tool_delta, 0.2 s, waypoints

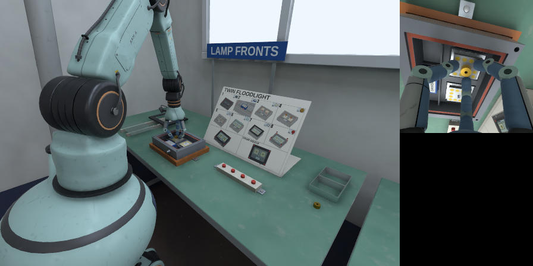R -120 393 843, 0 100 2, 91 0 41, 28, tips 0 -22 147, 19 11 147, -19 11 146. Base. Camera 450, 0 41 91, 100 1 0

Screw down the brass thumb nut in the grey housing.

R500500500500500444501t500499500i500499500m500499500
